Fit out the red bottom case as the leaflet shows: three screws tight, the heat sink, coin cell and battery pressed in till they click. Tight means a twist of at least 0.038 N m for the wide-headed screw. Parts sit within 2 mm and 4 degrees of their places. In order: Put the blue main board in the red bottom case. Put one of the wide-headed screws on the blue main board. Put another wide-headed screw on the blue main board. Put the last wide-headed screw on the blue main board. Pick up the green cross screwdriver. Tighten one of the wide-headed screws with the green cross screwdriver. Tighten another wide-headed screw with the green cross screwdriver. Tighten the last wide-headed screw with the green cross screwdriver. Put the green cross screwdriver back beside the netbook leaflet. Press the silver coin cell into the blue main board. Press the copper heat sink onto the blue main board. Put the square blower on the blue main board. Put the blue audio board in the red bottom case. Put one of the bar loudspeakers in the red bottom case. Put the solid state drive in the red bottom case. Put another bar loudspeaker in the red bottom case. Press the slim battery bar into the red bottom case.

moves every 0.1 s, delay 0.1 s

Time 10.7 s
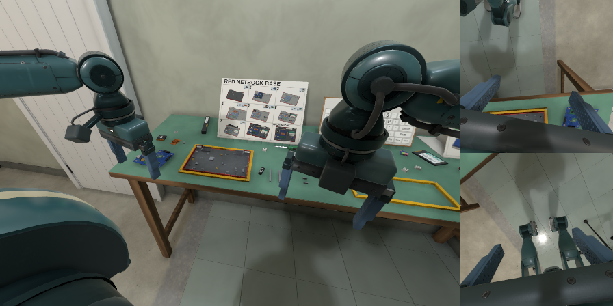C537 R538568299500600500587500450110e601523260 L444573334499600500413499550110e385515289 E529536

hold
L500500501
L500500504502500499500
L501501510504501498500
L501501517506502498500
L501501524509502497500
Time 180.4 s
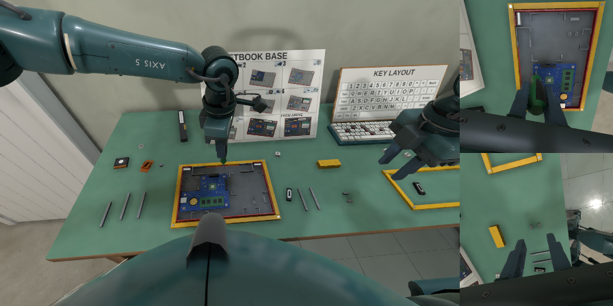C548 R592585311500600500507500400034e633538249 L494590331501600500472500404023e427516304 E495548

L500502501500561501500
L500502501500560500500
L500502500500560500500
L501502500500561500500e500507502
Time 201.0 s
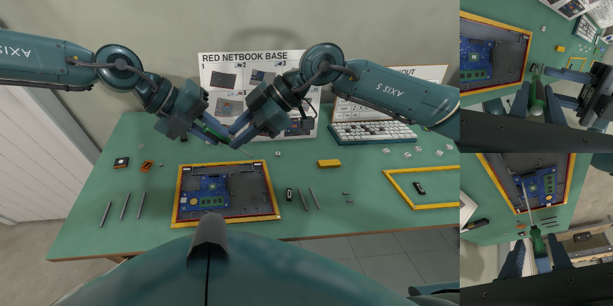C548 R500574325433574495508500400037e605548299 L495571324571571505570429506023e396507285 E495548

R498503500
hold
R500500500500500500463
hold
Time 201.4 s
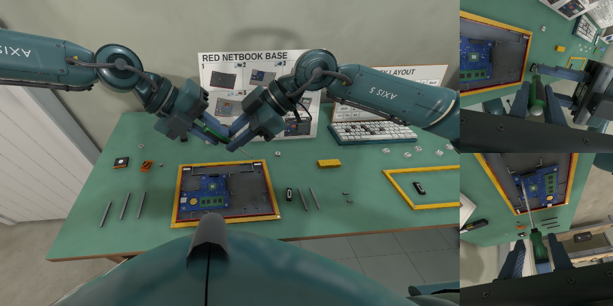C548 R499576325433574495508500400037e604548300 L495570324571571505570429505023e396507285 E495548

hold
hold
hold
hold
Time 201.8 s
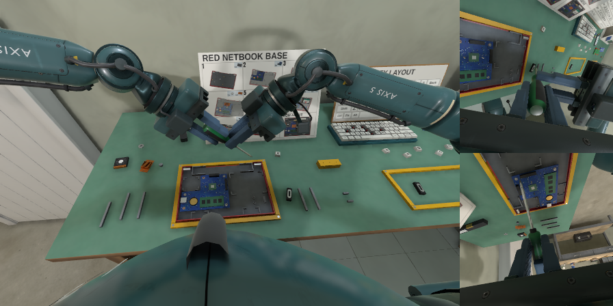C548 R499576325433574495508500400016e604548300 L495570324571571505570429505023e396507285 E495548

hold
hold
R500500500 L500500499500500500514
hold
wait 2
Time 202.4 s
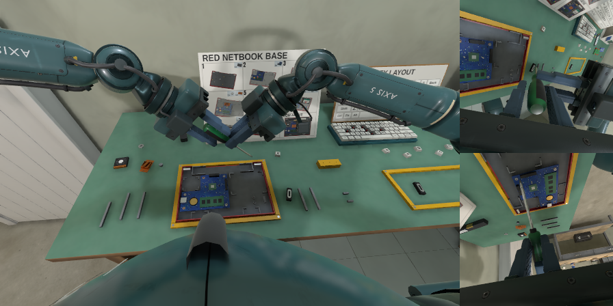C548 R499576325433574495508500400016e604548300 L495570324571571505570429506037e396507285 E495548

R500500500 L496497500
L490491500
L482482499
L475474498
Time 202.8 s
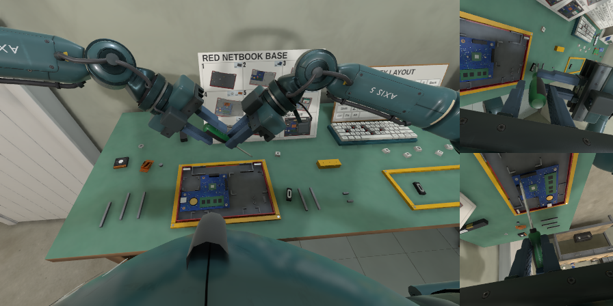C549 R499576325433574495508500400016e604548299 L492568324571571505570429506037e394507284 E495548

L474473498
L479479498
L488488499
L496495500
